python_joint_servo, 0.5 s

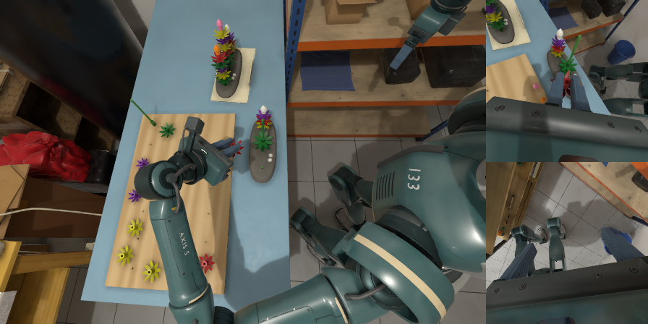R joints -8 121 35 125 -51 91 -133, 307 -281 200, 0 0 -100, 0 -100 0, 110. L joints 83 71 -61 100 -49 81 -49, 436 241 203, 8 -76 -65, -99 -11 1, 13. Torso joints 230. Base. Camera 234 335 681, 30 -17 -94, -68 -73 -9
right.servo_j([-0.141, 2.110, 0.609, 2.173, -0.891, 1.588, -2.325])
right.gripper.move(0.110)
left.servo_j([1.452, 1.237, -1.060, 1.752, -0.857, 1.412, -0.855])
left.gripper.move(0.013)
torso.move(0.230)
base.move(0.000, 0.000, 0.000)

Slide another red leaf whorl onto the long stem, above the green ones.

right.servo_j([-0.142, 2.109, 0.610, 2.173, -0.891, 1.588, -2.324])
left.servo_j([1.551, 1.103, -1.077, 1.776, -0.873, 1.388, -0.718])
left.gripper.move(0.000)
